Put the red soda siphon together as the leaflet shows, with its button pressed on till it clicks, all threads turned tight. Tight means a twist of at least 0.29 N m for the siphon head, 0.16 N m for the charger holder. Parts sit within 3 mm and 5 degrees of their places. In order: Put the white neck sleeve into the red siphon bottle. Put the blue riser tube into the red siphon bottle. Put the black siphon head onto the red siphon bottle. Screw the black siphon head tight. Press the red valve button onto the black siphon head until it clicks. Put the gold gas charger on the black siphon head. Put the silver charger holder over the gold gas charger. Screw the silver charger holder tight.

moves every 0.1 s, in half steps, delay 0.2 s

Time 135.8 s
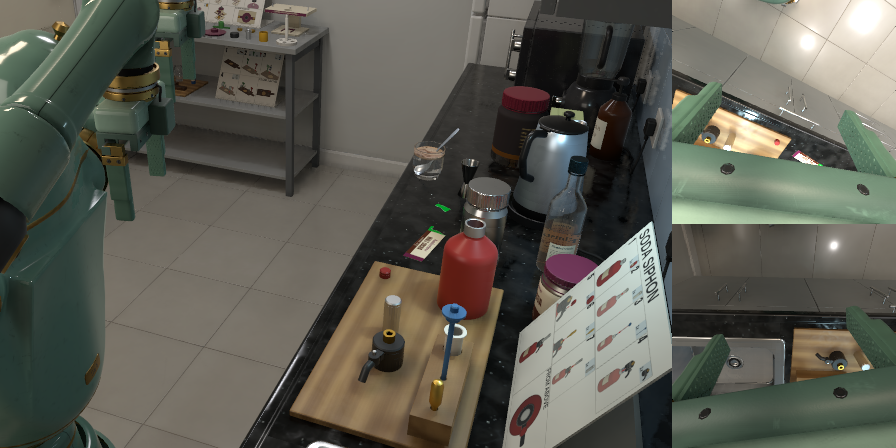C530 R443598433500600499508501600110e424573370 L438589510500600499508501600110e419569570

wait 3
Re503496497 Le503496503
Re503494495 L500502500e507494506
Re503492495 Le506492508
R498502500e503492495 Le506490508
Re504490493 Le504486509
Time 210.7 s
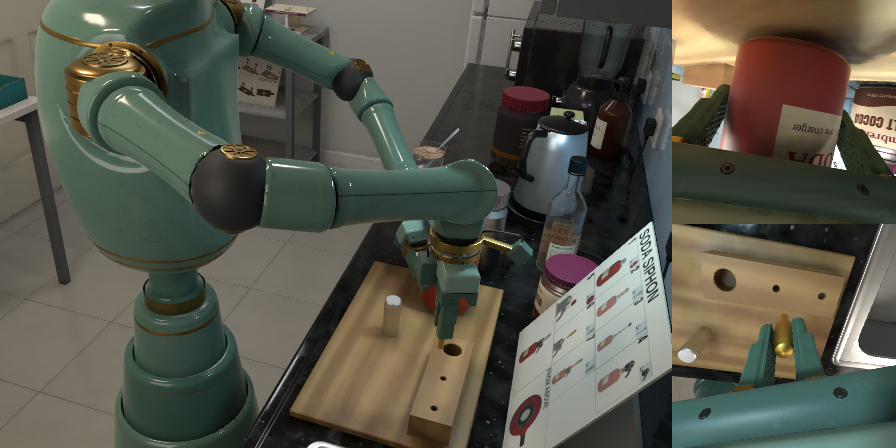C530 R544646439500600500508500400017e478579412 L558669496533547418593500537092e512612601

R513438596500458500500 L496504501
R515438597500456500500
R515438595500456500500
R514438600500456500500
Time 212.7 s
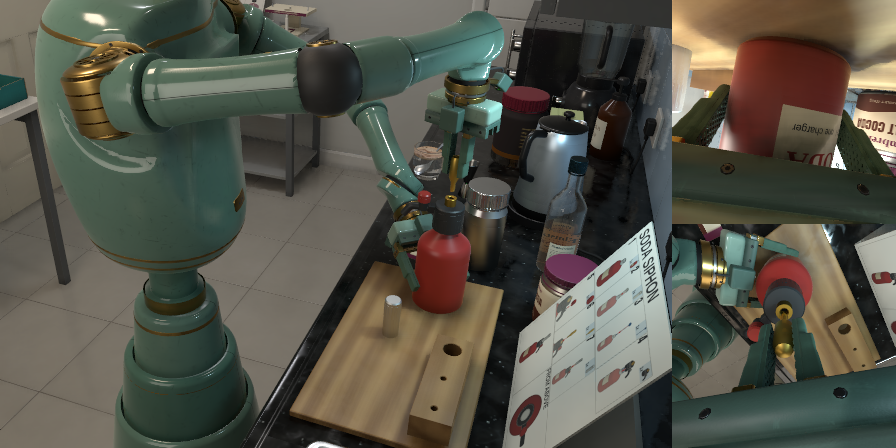C530 R553620499500600500577500437017e499565450 L555670497533547418593500537092e511614601

R498518501
R498516501
R498512499
hold
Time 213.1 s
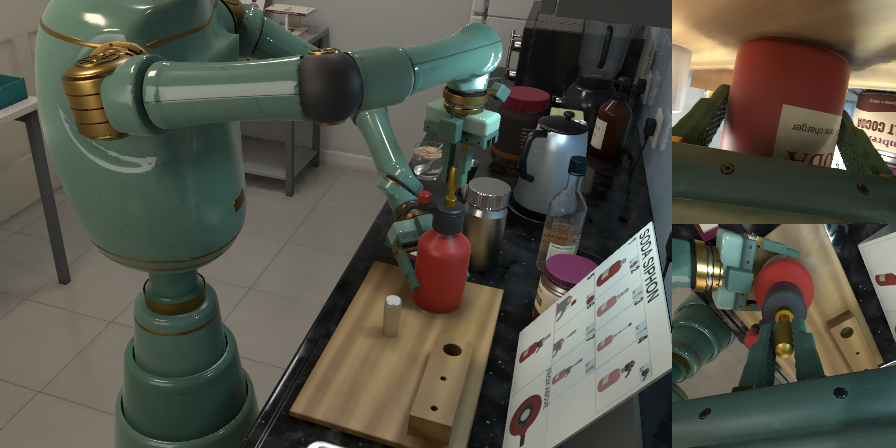C530 R553624499500600500577500437017e499567450 L555671497533547418593500537092e511614601

R498500501
hold
hold
R498498501500500500515
hold
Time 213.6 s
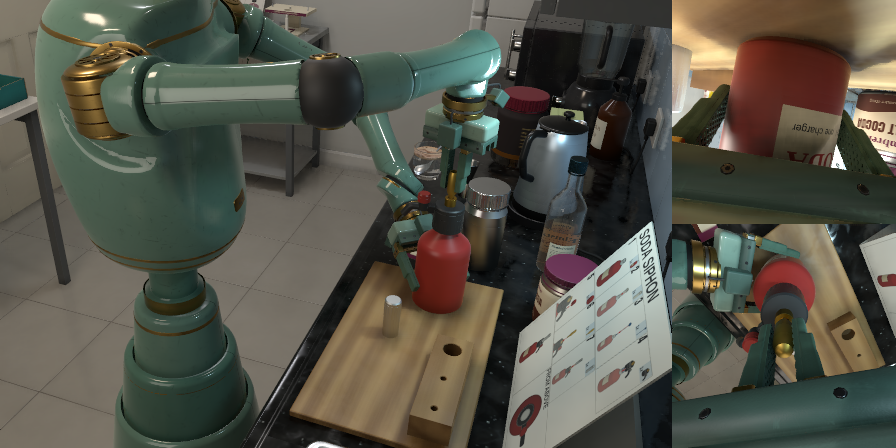C530 R553625499500600500577500437017e499567450 L555670497533547418593500537092e511614601

hold
hold
R498496501
R498486501
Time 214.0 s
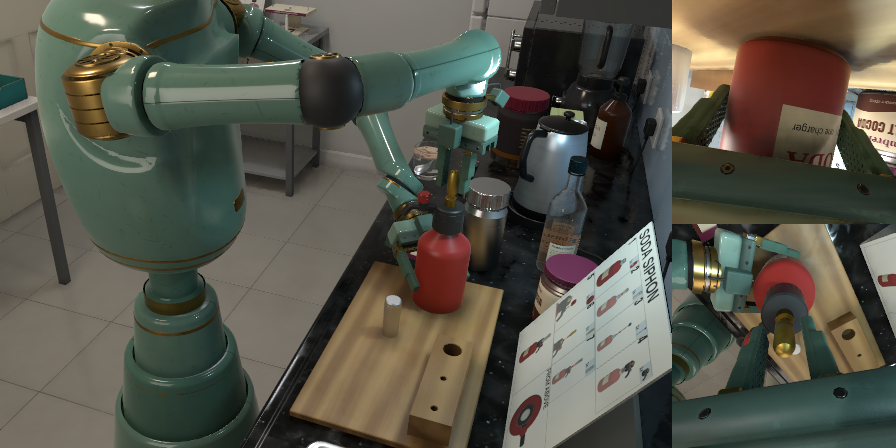C530 R553625499500600500577500437032e499567450 L555671497533547418593500537092e511614601

R498470501
R498442499
R493428496500500500514
R473460476500492500500
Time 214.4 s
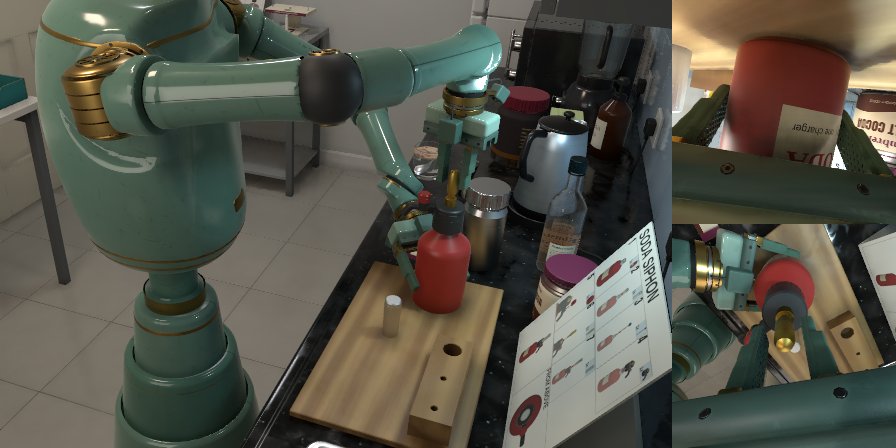C530 R553621499500600500577500437032e499564450 L555671497533547418593500537092e511614601

R452514453498482501500
R448562443498466501500e479534421
R453588448500450500500e482550430
R457600455501436502500e480554439
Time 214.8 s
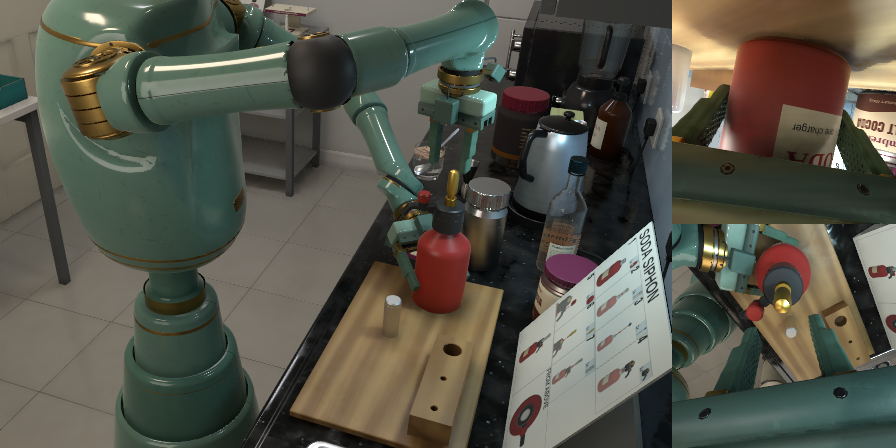C530 R547617493501600500583499444046e495563439 L555671497533547418593500537092e511614601

R458600457499426502500
R456600458498422501500
R458596457500424500500
R461590461500432500500
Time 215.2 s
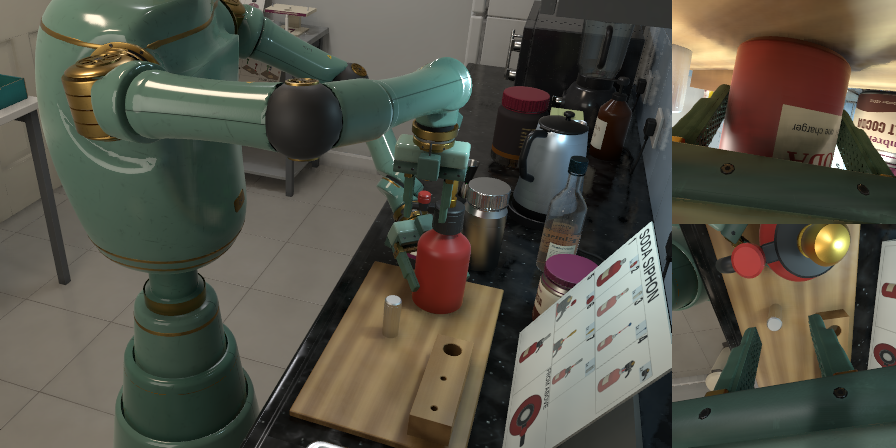C530 R538638483500600499599500489046e491573428 L555671497533547418593500537092e511614601

R466582464500440500500
R475556476500458500500
R481534484500474500500
R490514494500488500500
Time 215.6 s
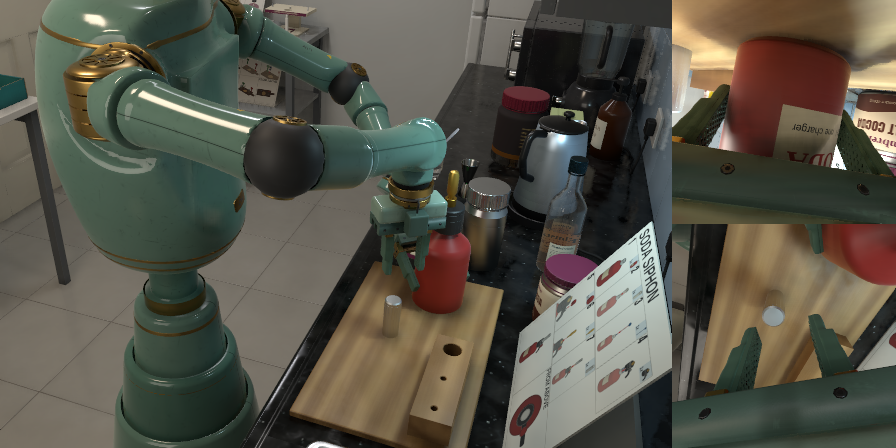C530 R531656475500600500594500535046e486580421 L555671497533547418593500537092e511614601

hold
R500500500
hold
hold
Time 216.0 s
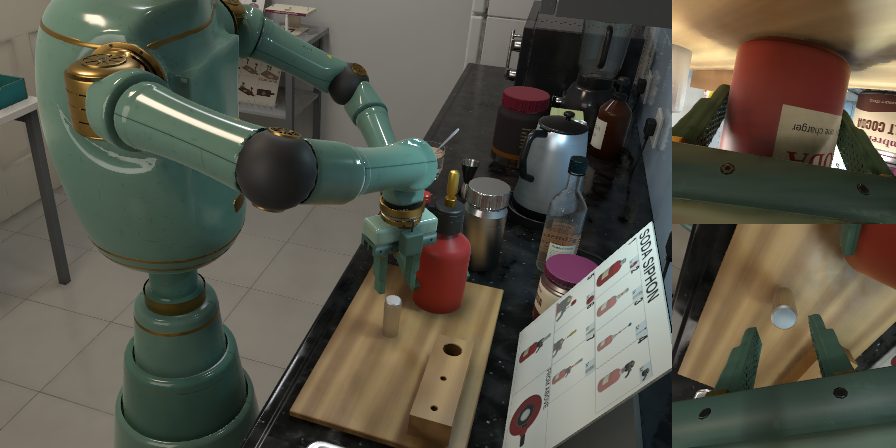C530 R529659474500600500590500543046e486581420 L555670497533547418593500537092e511614601

R498504501
R498514501
R498532501
R498544501
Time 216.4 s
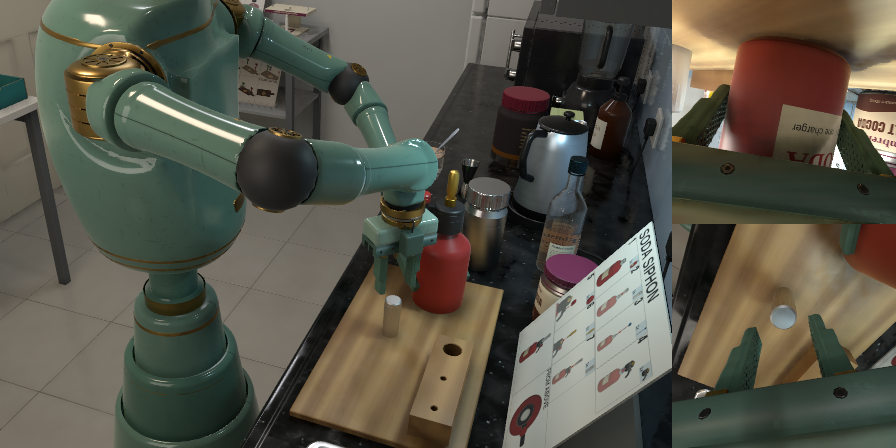C530 R529660474500600500590500543046e486582420 L555670497533547418593500537092e511614601

R498544499
R498536501
R500524500
R500518500
